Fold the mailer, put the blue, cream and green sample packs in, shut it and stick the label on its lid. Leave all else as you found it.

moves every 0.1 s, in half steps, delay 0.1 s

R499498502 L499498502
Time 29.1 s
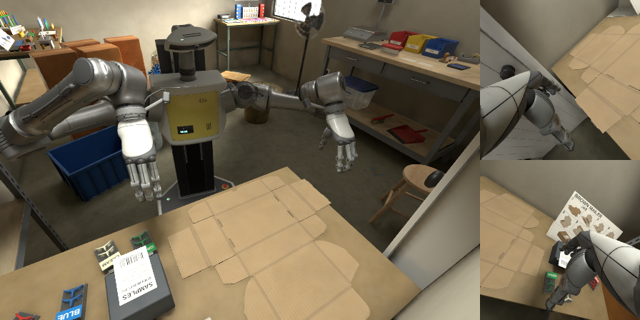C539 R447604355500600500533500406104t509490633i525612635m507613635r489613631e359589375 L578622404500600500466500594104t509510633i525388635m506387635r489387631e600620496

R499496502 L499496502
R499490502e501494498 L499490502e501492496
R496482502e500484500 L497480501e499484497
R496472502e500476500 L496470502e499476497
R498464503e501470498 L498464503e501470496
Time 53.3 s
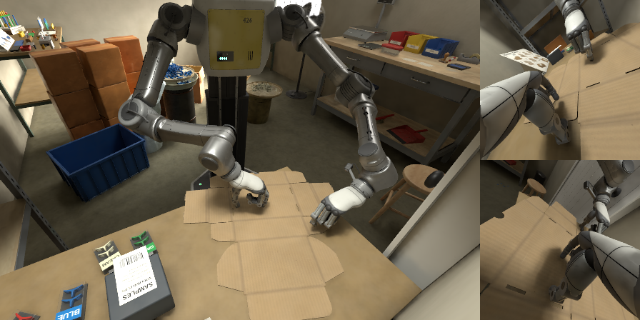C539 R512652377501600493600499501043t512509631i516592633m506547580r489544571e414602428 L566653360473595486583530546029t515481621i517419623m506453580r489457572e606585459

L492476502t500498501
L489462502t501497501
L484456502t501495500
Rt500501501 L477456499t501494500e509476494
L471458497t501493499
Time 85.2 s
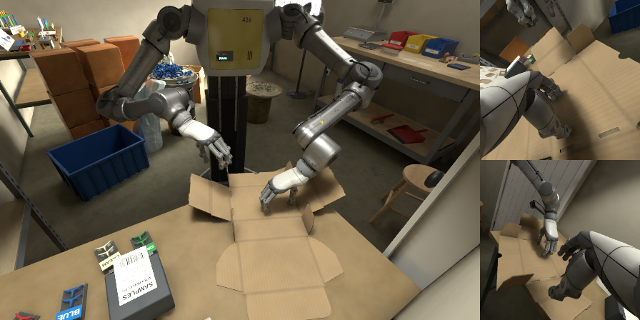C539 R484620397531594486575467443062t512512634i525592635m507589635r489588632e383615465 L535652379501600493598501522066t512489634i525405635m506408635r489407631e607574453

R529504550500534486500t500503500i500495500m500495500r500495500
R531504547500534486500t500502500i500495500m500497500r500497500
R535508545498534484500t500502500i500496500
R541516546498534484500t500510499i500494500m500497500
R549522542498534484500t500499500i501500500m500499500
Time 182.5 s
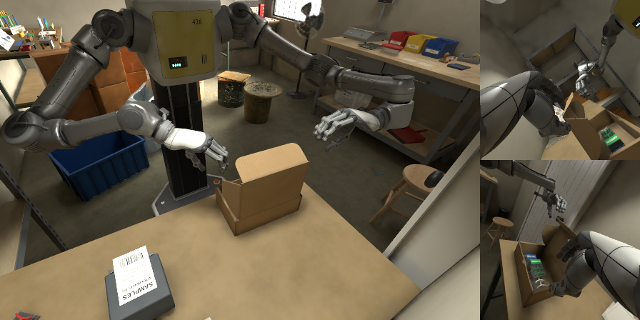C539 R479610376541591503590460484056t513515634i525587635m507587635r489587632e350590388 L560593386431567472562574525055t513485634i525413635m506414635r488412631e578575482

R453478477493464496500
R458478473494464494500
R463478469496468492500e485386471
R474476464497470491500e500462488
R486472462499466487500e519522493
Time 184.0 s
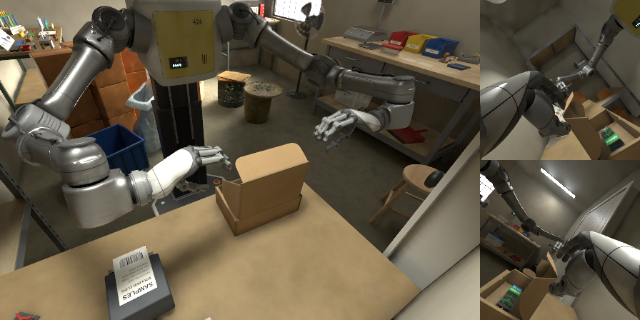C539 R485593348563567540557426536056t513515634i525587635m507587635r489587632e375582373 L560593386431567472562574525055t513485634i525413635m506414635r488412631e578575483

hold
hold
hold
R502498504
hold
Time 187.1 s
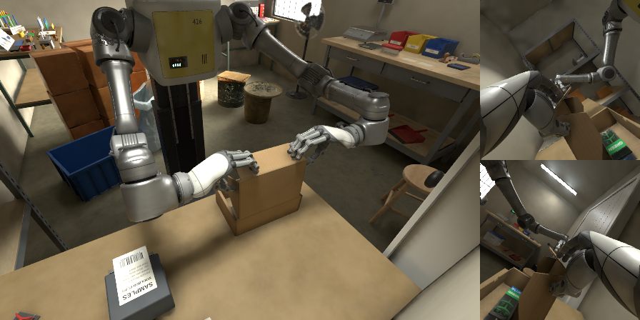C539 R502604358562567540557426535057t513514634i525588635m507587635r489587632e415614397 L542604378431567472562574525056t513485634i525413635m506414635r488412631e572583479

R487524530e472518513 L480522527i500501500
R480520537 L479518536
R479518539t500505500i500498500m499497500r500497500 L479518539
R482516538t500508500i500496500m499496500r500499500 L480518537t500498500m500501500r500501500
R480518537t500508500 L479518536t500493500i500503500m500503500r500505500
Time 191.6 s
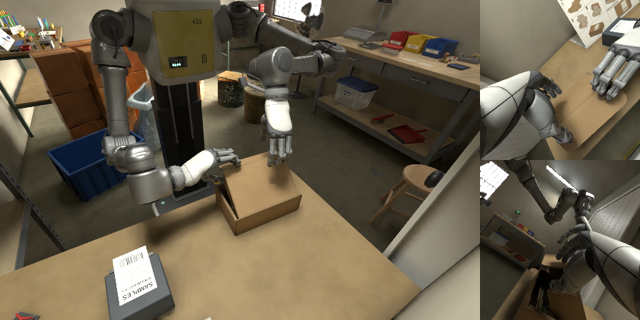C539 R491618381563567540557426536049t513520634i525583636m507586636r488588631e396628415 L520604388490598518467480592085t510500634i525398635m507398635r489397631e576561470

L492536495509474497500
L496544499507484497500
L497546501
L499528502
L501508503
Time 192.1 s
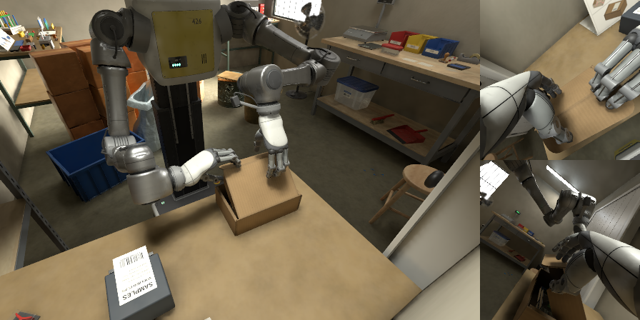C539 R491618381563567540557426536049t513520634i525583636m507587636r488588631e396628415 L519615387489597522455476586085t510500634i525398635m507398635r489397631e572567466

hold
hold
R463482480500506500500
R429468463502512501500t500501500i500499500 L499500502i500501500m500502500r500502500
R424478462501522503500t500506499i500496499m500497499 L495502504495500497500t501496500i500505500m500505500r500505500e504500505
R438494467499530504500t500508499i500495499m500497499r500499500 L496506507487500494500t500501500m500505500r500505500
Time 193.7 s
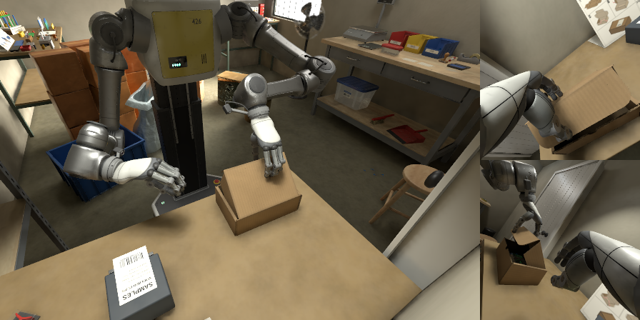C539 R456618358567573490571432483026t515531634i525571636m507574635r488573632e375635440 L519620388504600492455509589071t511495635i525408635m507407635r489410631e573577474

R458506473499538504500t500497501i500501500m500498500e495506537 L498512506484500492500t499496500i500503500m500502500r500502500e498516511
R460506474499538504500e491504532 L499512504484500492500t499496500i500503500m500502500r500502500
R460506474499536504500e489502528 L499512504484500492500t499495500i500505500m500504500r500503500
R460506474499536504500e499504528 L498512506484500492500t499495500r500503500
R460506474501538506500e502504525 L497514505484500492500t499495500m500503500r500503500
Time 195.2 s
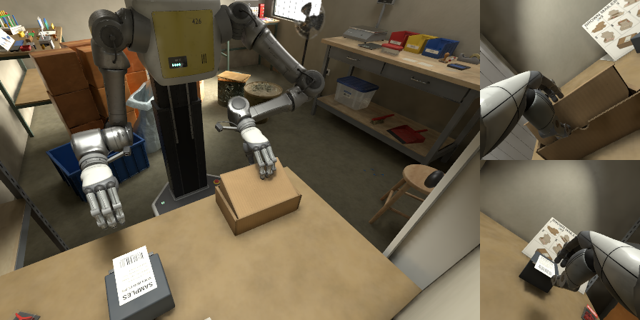C539 R427623337531579447539438432026t515529635i525571635m507572635r488572632e377637454 L517629392521589459460546579060t512489634i525413635m507413636r489416631e569590482

L500500512509500504500t500502500i500499500r500498500
R501498503 L500500512508500505500t500502500m500499500
L500500512510500507500t499504500i500498500m500498500r500497500
L498506511513498506500i500495500m500495500r500493500
L498512511516498508500t500502500i499495500m500495499r500489500
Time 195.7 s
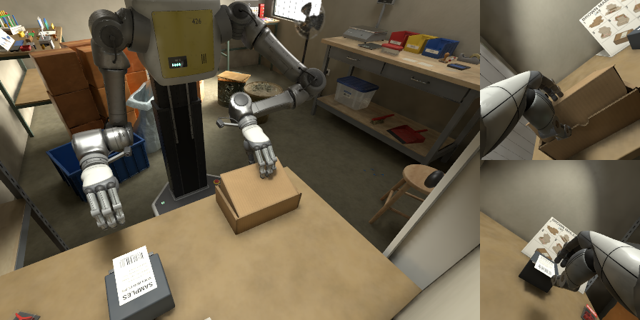C539 R427622337531579447540438432026t515529635i525571635m507572635r488572632e377638454 L517629394517593467458537583068t512492634i526408635m507407636r489412631e570589483

L499514509518500509500t500499500i499496500m499497499
L497512508516500508500t500499500r500497500e504488493
L497512508514500507500m499501500r500501500
L498512506513500506500i499501500
L499512504510500507500m500504501
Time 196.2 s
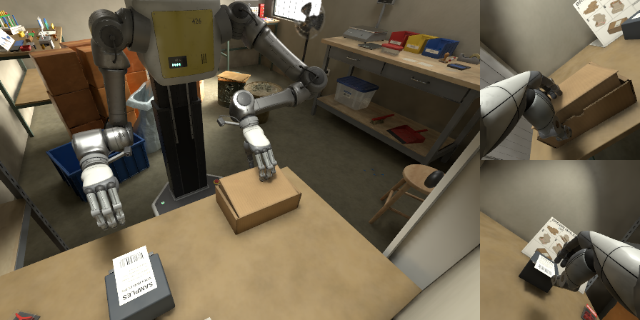C539 R427623337531579447540439432026t515529635i525571635m507572635r488572632e377637454 L516633397510598481456522587074t511493634i525403635m506402635r489404631e571587482

L498510503508500505500i500502500
L498510503508500505500m500505501
L499510502508500505500i501501500m500506500
L501508503
L499504504504500501500i500501500m500505500
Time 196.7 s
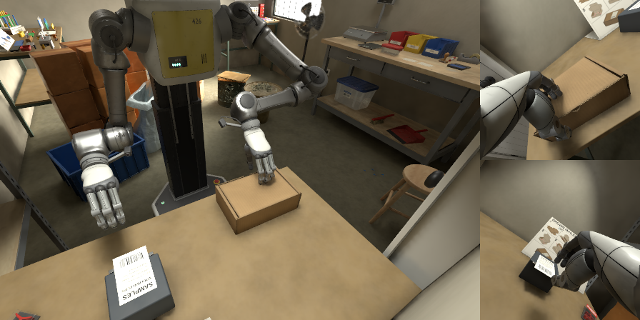C539 R427622337531579447540438432026t515529635i525571635m507572635r488572632e377637454 L516636397506599488455513588072t511493634i525405635m506404635r489405631e571587481

hold
Lm500506500
Lm500507500
hold
R501496503 Lm500507500
Lm500508500
hold
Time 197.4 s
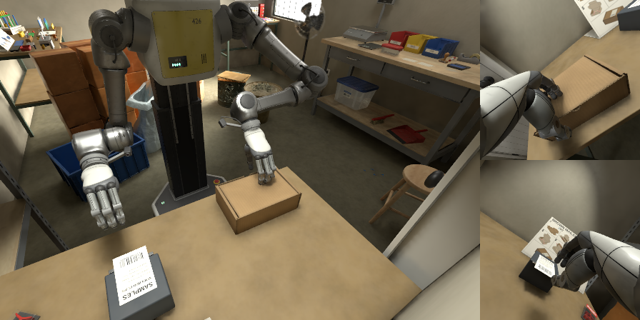C539 R427622337531579447540438432026t515529635i525571635m507572635r488572632e377637454 L516636397506599489455513588072t511493634i525406635m507404635r489405631e571587481

hold
R502520497488500492500e488500518
R507544490477500485500e479498536 Lm499507501
R505554489472500484500 Lm499507501
R506552487472500484500
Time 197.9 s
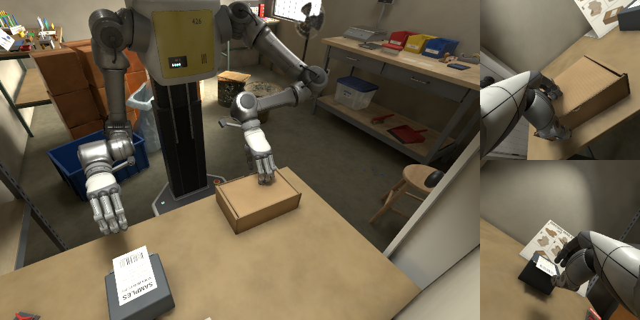C539 R429630335537568437534427441026t515529635i525571635m507572635r488572632e374637460 L516636397506599489455513588071t511493634i525406635m506405636r489405631e571587481

R514542475478500486500
R521530464487500491500 Lm500507500
R526516460493500496500
R525504462
R519498467
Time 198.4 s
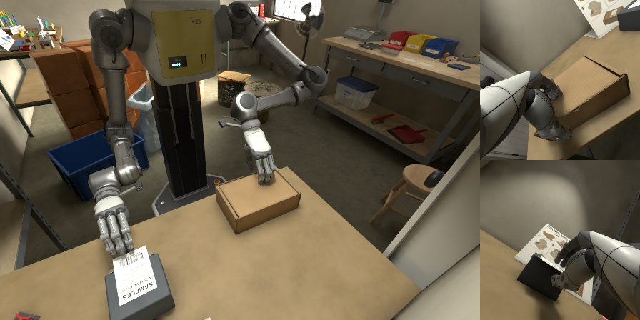C539 R435636325542557429528418450026t515529635i525571635m507572635r488572632e377638454 L516636397506599489455513588070t511493634i525406635m506406635r489405631e571587481

R514498475
R508498488 Lm500506500
hold
hold
Rt500503500i500498500m500498500r500498500
Rt501506500i500495500m500495500r500494500
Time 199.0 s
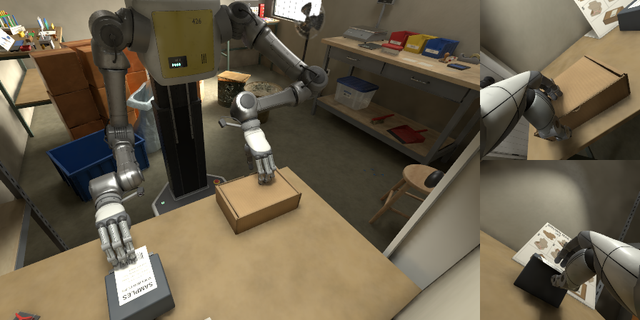C539 R436636321541558429529418450025t515530635i525571635m507571635r488572632e379638450 L516636397506599489455513588071t511493634i525406635m507406635r489405631e571587481

Rt501506500
Rt501506500i500495500m500495500r500494500
Rt501505500i500495500m500495500r500494500
Rt501505500i500495500m500495500r500494500
Rt501505500i500495500m500495500r500494500 Lm500505500
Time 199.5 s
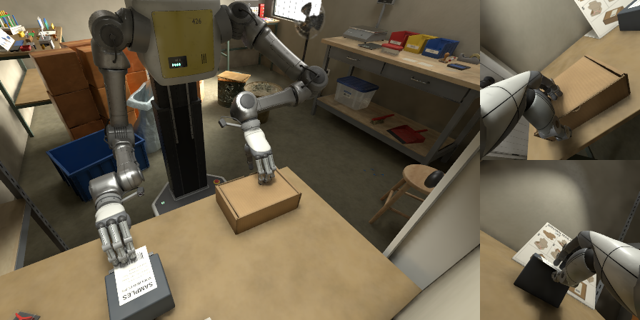C539 R436636321541558429529418450008t517539635i525563636m506563635r488562632e379638450 L516636397506599489455513588070t511493634i525406635m507406635r489405631e571587481

Rt501505500i500495500m500495500r500494500
Rt501505500i500495500m500495500r500495500
Rt500503499i500498499m500499499
Rt501507497i499497498m500498498r500497499
Rt501511495i499495497m500497497
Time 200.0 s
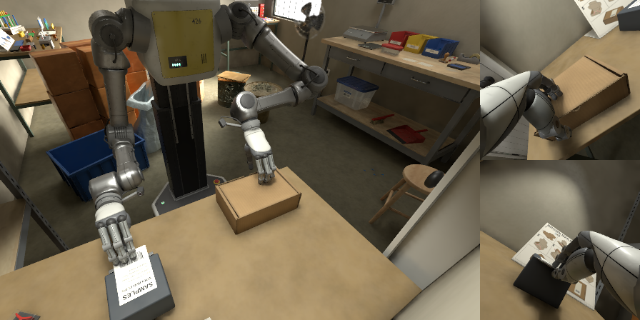C539 R436636321541557429529418450002t517542635i525560636m507561635r488557632e379638450 L516636397506599489455513588071t511493634i525406635m507406635r489405631e571587481

Rt501511496i499494498r500496498
Rt500509497i499494498
Rt500508498m499496499
Rt500508498
Rt500508497
Rt500508497
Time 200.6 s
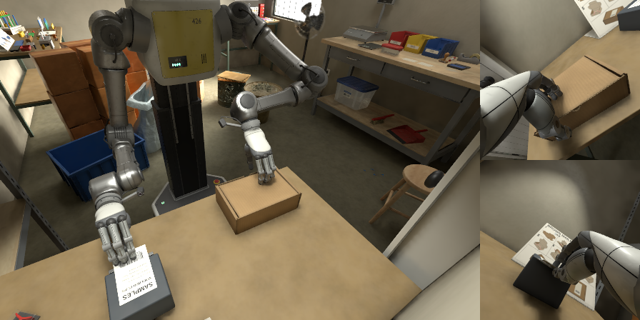C539 R436636321541557429529418451000t517544634i525559635m506560635r488557632e379637450 L516636397506599489455513588071t511493634i525406635m507406635r489405631e571587481

Rt500508497 Lm499505500
R499500504t500508497 L501498503
R496492509t500508497 L504468501502506501500
R493484514t499508498 L510438499502512501500e527450499
R493484514t499508498i499494498e491498503 L507448500502510501500m501497500
Rt499508498e480496494 Lm501496500
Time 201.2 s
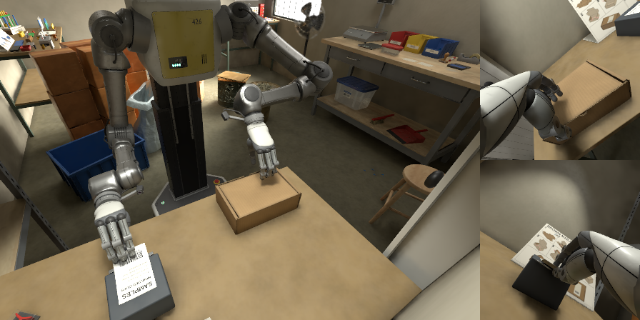C539 R436634323541558429529418450000t518545634i525558635m506559635r488555631e378637451 L517627397505599490460512591068t511493634i525406635m506410635r489405631e575580481

Rt499507497r500499500e478496486 Lm501496500
Rt499507497e483496486
Rt499507497e484494487 L500498500
Rt499508497r500498499
Rt499508497e490496489 Lt500501500
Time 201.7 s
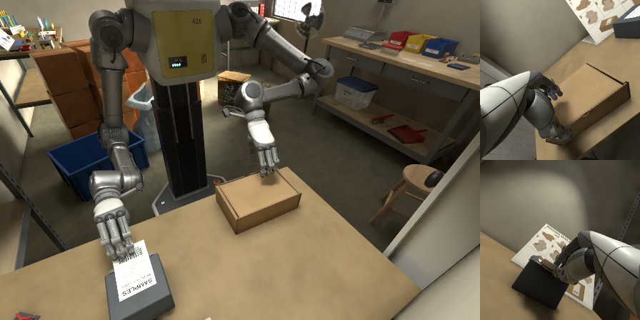C539 R436634323541558429529418450000t518544634i524557635m506558635r488556632e373636449 L517627397505599490461511591070t511493634i525406635m507406635r489405631e575579481

R496488507t498508497 L507496500500510500500t500497500i500504500m500504500r500504500
R492474516t498508497r501499499 L518492495501526498500t501494500i500507500m500507500r500507500
R489460521t498508497e468492501 L528490494503534499500t502491500i500510500m500510500r500510500
R489450521t498507497e463490495 L529492495502536501500t502490500i500511500m500511500r500511500
R492444516t498507497e463488488 L529492493502538501500t502490500i500511500m500511500r500511500
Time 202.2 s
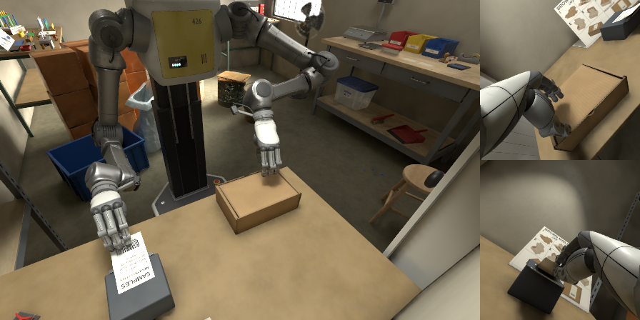C539 R433626326541558429529418450000t518545633i524558635m506558635r489554630e365634449 L522626395504599491482510598052t513484634i525416635m507416635r489415631e581572486

R495438511t498507497r500501500 L529492493503538499500t502491500i500505500m500505500r500505500
R505434515t497507498 L529494493503536499500t500497500i500504500m500503500r500504500
R519434526t497507498 L529494493503536499500t500497500
R542450542500502500500t497507498 L529494493504538501500t500497499i500503499m500502499
R566472555t497507497r500501500 L529494493503538502500t501488498i499508499m500505499e511438498
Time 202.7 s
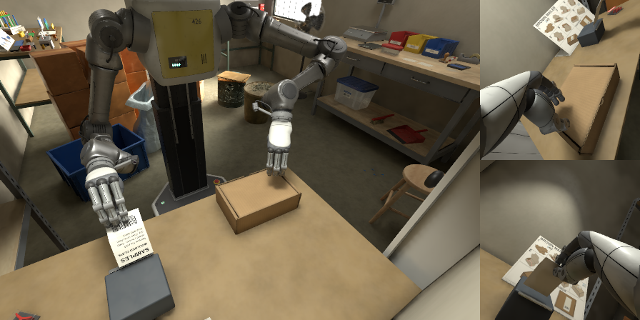C539 R438610333541558429528418449000t518545633i524558635m506558635r489555630e361632446 L529624392502600494518506598036t514476634i525424635m507423635r489422631e586558490

R583488564t497507497 L529494493502538501500t500499500i500501500m499500500e509432494
R586494566499502502500t497507498e577524536 L529494493503538499500t500494499i500503500m500502500
R584496565t497507498e563516524 L529494493503536499500t499505501i501495501m500498501
R585496563t496507498r500501501e544508510 L526492493503536499500
R585496563499500497500t496507497e532504495 L527492491504536501500e480406451
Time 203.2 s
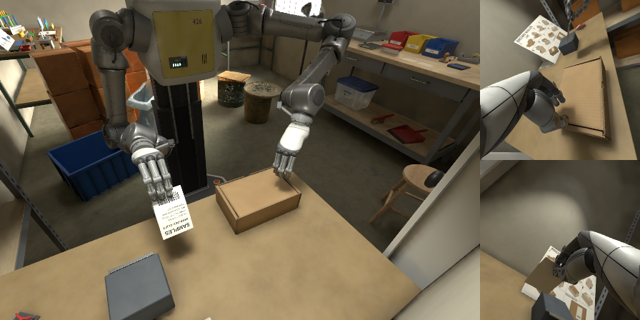C539 R461608350539558428528418449000t518545634i524558635m506558635r489556630e378638453 L537624390500600496551504586032t515473634i525425636m507424635r489423631e586538486

R584498562t496507498e526502481 L528492490504536498500i500499500e479438455
R585498560500500500500t496507498r500499500e525500466 L527492489504536498500e489492473
R588500560t496507498e529496452 L524492492506538499500
R591502558t496507497e533494443 L523494494506538499500
R592504553t496507497m500497499e542490432 L523494494504538501500
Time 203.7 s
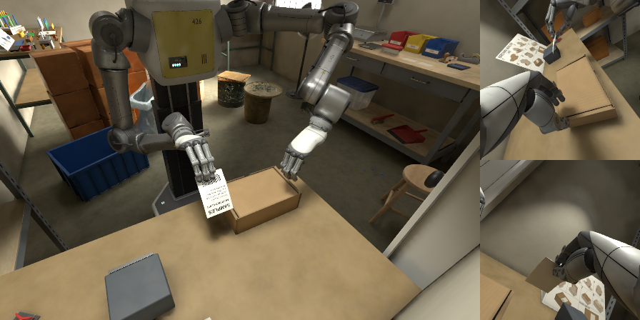C539 R486608366538557427527418450000t518545634i525558635m506559635r489556631e387638445 L546622387500600498577501563035t514475634i525424636m507424636r489423631e583535479

R591506550t496507497r500499500e551486426 L515494495503528499500
R592506549t496507498e561482425 L503496499503512499500
R592506549t496507498e572476427
R590506549t496508498e579480452
R565504536t496508497r500499500e565488485
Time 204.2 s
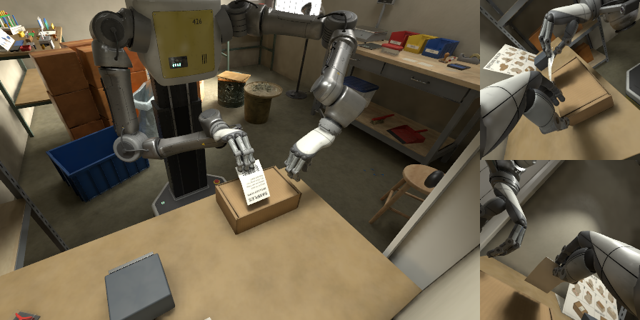C539 R512611379538557427527418450000t518545634i525558635m506558635r489555631e404633428 L548621386500600500585500553035t514475634i525424636m507424636r489423631e583539477

R528500516t496508497e532496499
Rt496508497i499495498e508498498
R494498501501500498500t496508497
R496498499t496508497r500499500
Rt496508497
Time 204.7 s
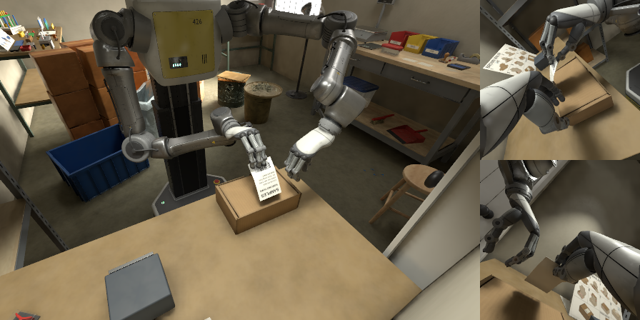C539 R516611381538557428527418449000t518545634i524558635m506558635r489554631e407633428 L548621386500600500585500553035t514475634i525424636m507424636r489423631e583539477

R497508501t496508497
R493520500t496508497
R491528503502500501500t496508497m500497498r500499500
R490528505t496508497
R490526508503500502500t496508497 L497498501
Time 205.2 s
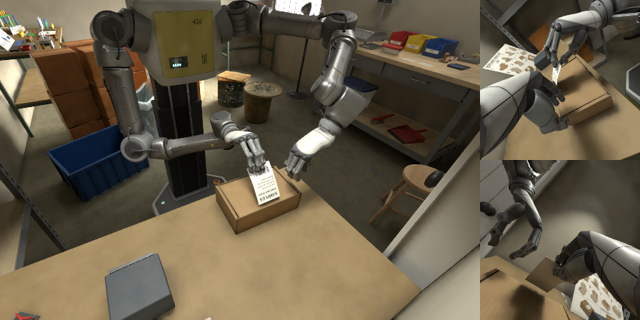C539 R515616381538558428527419449000t518545634i524558635m506558635r489553631e405634429 L548622386500600500585500553035t514475634i525424636m507424636r489423631e583539477

R490526512507500504500t496508497
R490524515509500504500t496508497e495502508 L487510491
R489522517511500505500t496508497 L469528478
R488524514510500507500t496508497 L469530478
R490524512510500507500t496508497 L483512489
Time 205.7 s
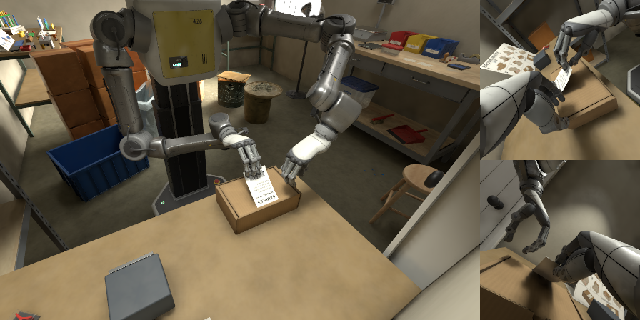C539 R513624385535565433531424442000t518545634i524558635m506558635r489552631e403635433 L544626383500600501585500553035t514475634i525424636m507424636r489423631e580542473

R492524512511500505500t496508497m500497499
R494524513511500505500t496508497
R495518508508500505500t496508497 L499498502
Rt496508497
R497500501t496508497
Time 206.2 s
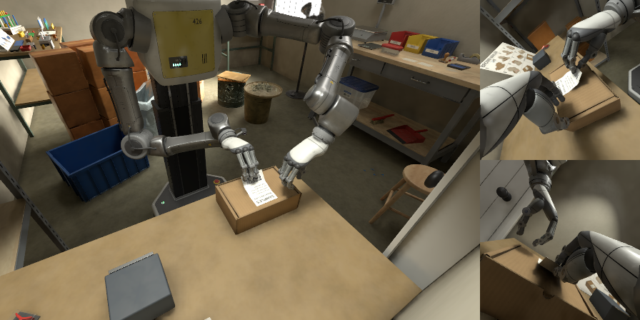C539 R512630387532572439534431437000t518545634i524558635m506558635r489552631e402636436 L544627382500600500585500553035t514475634i525424636m507424636r489423631e580542472

Rt496508497
Rt496508497
Rt496508497
Rt496508497
R496498499t496508497
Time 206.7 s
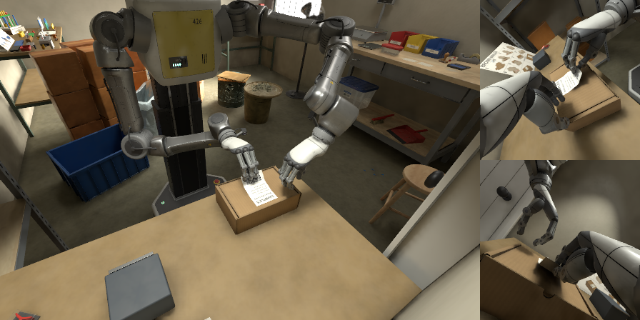C539 R512630387532572439534431436000t518545634i524558635m506558635r489552631e402636437 L543627382500600500585500553035t514475634i525424636m507424636r489423631e580542472

Rt496508497
Rt496508497
Rt496508497
Rt496508497
Rt496508497 L488498497
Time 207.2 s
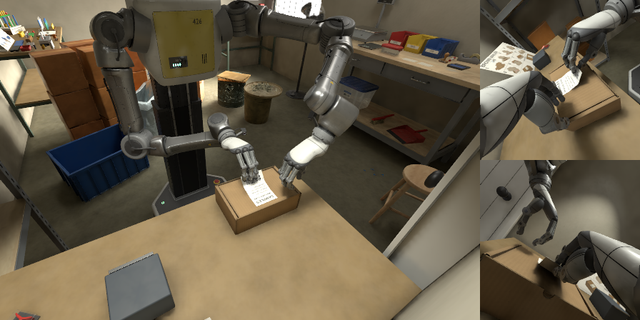C539 R511630387532572439534431436000t518545634i524558635m506558635r489552631e402636437 L543627382500600500585500553035t514475634i525424636m507424636r489423631e580542472

Rt496508497 L458502480
Rt496508497 L429504463e469504446
R496498499t496508497 L417504455e461498439
Rt496508497 L419508459
Rt496508497 L437518468
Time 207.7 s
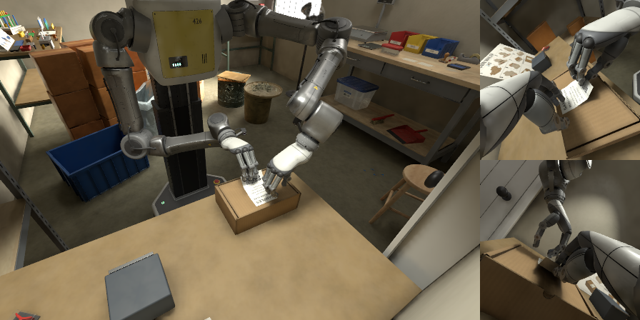C539 R511630387532572439534431436000t518545634i524558635m506558635r489552631e402636437 L526628373500600501585500553035t514475634i525424636m507424636r489423631e572542461

Rt496508497i500495499 L460528481
Rt496508497 L481532492
Rt496508497 L493530500
Rt496508497 L498518503
Rt496509497i499496498 L499518504
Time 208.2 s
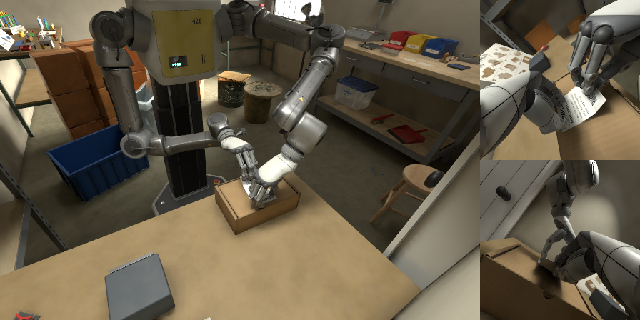C539 R511630388532572439534431437000t518545634i525557635m506558635r489552631e402636437 L521634370500600500585500553035t514476634i525424635m507425635r489423631e569547456

Rt496509497 L501518503m500498501
Rt496509497
Rt497506498i499497499m500498499 Li500498500m500497501
Rt499501500i500499500m500499500
Rt500499500i501500500m500501500 Lt500498500
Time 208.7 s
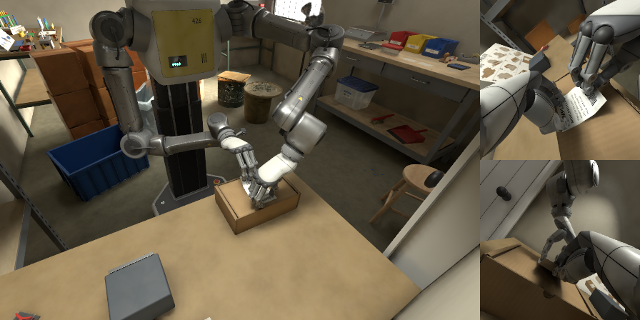C539 R511630387532572439534431437000t518545634i525558635m506558635r489552631e402636436 L521634370500600500585500553035t514476634i525424635m507425635r489423631e569547456

Ri500501500r500501500 Lm500496501
Rt500499500m500501500r500502500 Lm500496502
Rt500499500i500502500m500502500
Rt499496500i500504500m500504500r500504500
Rt499491500i500507500m500507500r500509500 Lt500498501
